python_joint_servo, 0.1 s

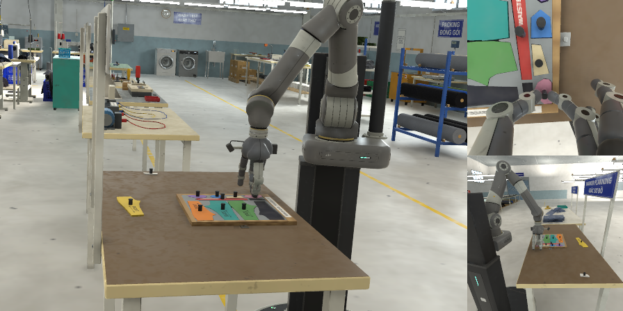R joints 1 26 -53 138 26 37 75, 278 -274 39, -4 -1 -100, -98 -21 4, 9, tips 0 -18 176, 30 94 176, 0 14 179, -30 94 176. Torso joints 747. Base. Camera 2287 -248 524, -98 -5 -19, -6 100 6
arm.servo_j([0.024, 0.454, -0.921, 2.401, 0.459, 0.654, 1.318])
arm.gripper.move(0.009)
arm.move_thumb(0.000, -0.018, 0.176)
arm.move_index(0.030, 0.094, 0.176)
arm.move_middle(0.000, 0.014, 0.179)
arm.move_ring(-0.030, 0.094, 0.176)
torso.move(0.747)
base.move(0.000, 0.000, 0.000)

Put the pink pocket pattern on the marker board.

arm.servo_j([0.021, 0.453, -0.923, 2.401, 0.456, 0.656, 1.319])
arm.gripper.move(0.011)
arm.move_thumb(0.000, -0.020, 0.176)
arm.move_index(0.030, 0.095, 0.176)
arm.move_middle(0.000, 0.016, 0.178)
arm.move_ring(-0.030, 0.095, 0.176)
